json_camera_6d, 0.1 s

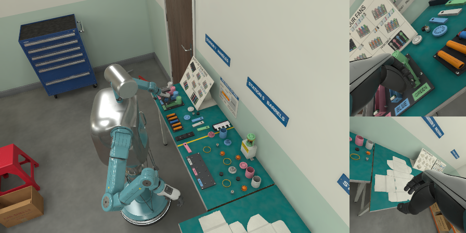R -4 423 1280, 8 70 71, 94 19 -29, 38, tips 15 20 125, 21 73 125, 4 73 125. L -70 -113 2205, 6 72 69, -95 26 -19, 4, tips 15 -36 124, 21 -55 126, 5 -56 125. Base. Camera 1536, -7 -70 -71
{"right": {"position": [-0.004, 0.423, 1.280], "rotation": [0.336, -0.692, 0.638, 0.938, 0.189, -0.289], "gripper": 0.038, "thumb": [0.015, 0.020, 0.125], "index": [0.021, 0.073, 0.125], "middle": [0.004, 0.073, 0.125]}, "left": {"position": [-0.070, -0.113, 2.205], "rotation": [0.317, 0.644, -0.696, -0.947, 0.260, -0.190], "gripper": 0.004, "thumb": [0.015, -0.036, 0.124], "index": [0.021, -0.055, 0.126], "middle": [0.005, -0.056, 0.125]}, "base": [0.000, 0.000, 0.000]}

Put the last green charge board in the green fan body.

{"right": {"position": [-0.004, 0.423, 1.280], "rotation": [0.336, -0.692, 0.639, 0.938, 0.189, -0.289], "gripper": 0.038, "thumb": [0.015, 0.020, 0.125], "index": [0.021, 0.073, 0.125], "middle": [0.004, 0.074, 0.125]}, "left": {"position": [-0.070, -0.113, 2.205], "rotation": [0.317, 0.644, -0.696, -0.947, 0.260, -0.191], "gripper": 0.006, "thumb": [0.015, -0.035, 0.124], "index": [0.021, -0.056, 0.125], "middle": [0.004, -0.058, 0.125]}, "base": [0.000, 0.000, 0.000]}
